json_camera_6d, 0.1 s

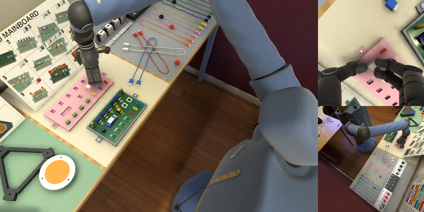R -282 -128 1067, -2 58 82, 23 80 -56, 15, tips 0 -20 158, 15 18 160, -15 18 159. Base. Camera 1618, 3 -52 -85
{"arm": {"position": [-0.282, -0.128, 1.067], "rotation": [0.974, -0.174, 0.146, 0.227, 0.798, -0.559], "gripper": 0.015, "thumb": [0.000, -0.020, 0.158], "index": [0.015, 0.018, 0.160], "middle": [-0.015, 0.018, 0.159]}, "base": [0.000, 0.000, 0.000]}

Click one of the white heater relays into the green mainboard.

{"arm": {"position": [-0.282, -0.126, 1.070], "rotation": [0.974, -0.174, 0.147, 0.227, 0.799, -0.557], "gripper": 0.015, "thumb": [0.000, -0.020, 0.158], "index": [0.015, 0.018, 0.160], "middle": [-0.015, 0.018, 0.159]}, "base": [0.000, 0.000, 0.000]}
